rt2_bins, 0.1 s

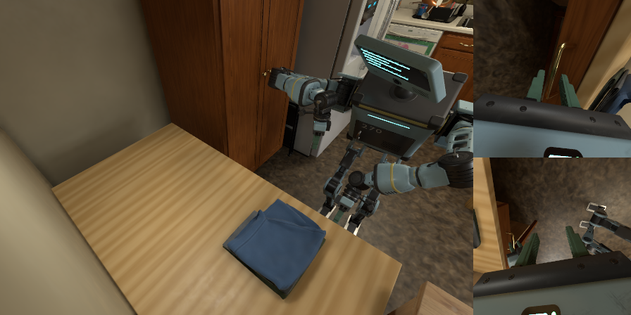R 406 -218 944, 12 6 -99, -91 -38 -14, 49. L 594 9 740, 70 -4 -71, 71 -1 71, 28. Base. Camera 1262 33 1644, -55 -47 -69, -63 78 -2

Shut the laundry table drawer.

0 128 128 128 128 128 128 141 123 128 132 129 128 128 191 128 128 128
